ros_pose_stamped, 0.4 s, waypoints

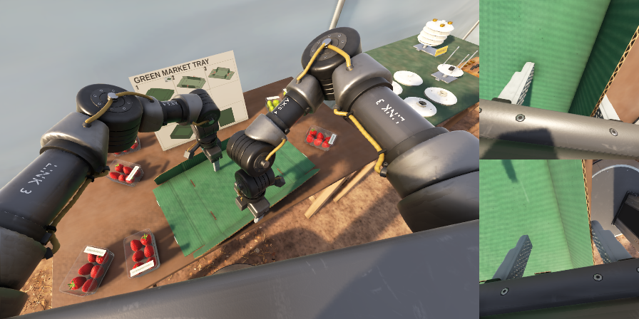R 345 -86 52, 3 2 -100, -91 -41 -4, 79. L 576 17 15, 0 0 -100, 91 41 0, 65. Base. Camera 118 -14 659, 57 -10 -82, -18 -98 0
right_pose: {position: {x: 0.3446, y: -0.0861, z: 0.0515}, orientation: {x: -0.840, y: 0.542, z: -0.009, w: 0.016}}
right_gripper: {position: 0.0791}
left_pose: {position: {x: 0.5755, y: 0.0169, z: 0.0151}, orientation: {x: 0.542, y: 0.841, z: 0.001, w: 0.002}}
left_gripper: {position: 0.0654}
base: {forward: 0.0000, left: 0.0000, turn_left: 0.000}

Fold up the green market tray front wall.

right_pose: {position: {x: 0.3833, y: -0.0698, z: 0.0551}, orientation: {x: -0.838, y: 0.545, z: -0.015, w: 0.023}}
right_gripper: {position: 0.0641}
left_pose: {position: {x: 0.5718, y: 0.0143, z: 0.0083}, orientation: {x: 0.544, y: 0.839, z: 0.001, w: 0.001}}
left_gripper: {position: 0.0639}
base: {forward: 0.0002, left: 0.0000, turn_left: 0.000}
